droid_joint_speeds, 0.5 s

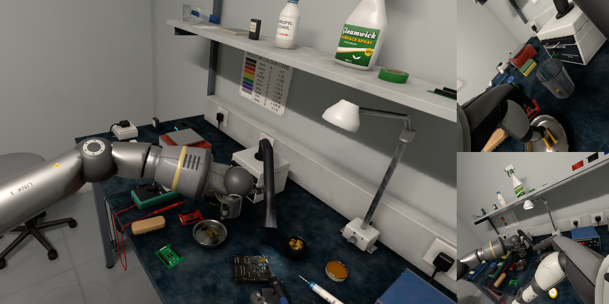R joints 81 65 -3 131 -77 70 -96, 520 -162 355, -4 90 -44, 100 4 -2, 81, tips 13 -10 103, 18 89 104, 3 90 105, -11 90 102, -24 88 86. L joints 132 19 -114 60 -103 96 -63, 805 209 88, 1 1 -100, -20 -98 -1, 22, tips 12 -15 104, 13 -63 105, 6 -37 62, -8 -34 55, -18 -33 49. Torso joints 142. Camera 410 -266 646, 56 66 -50, 80 -60 10

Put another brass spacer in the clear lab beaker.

[0.00, 0.00, 0.00, 0.00, 0.00, 0.00, 0.00, 0.00, 0.000, 0.000, 0.000, 0.000, 0.000, 0.000, 0.000, 0.000, 0.000, 0.000, 0.000, 0.000, 0.000, 0.000, 0.000, -0.12, -0.06, 0.01, -0.07, 0.08, 0.12, 0.35, 0.73, 0.000, 0.000, 0.000, 0.000, 0.000, 0.000, 0.000, 0.000, 0.000, 0.000, 0.000, 0.000, 0.000, 0.000, 0.000, 0.000]
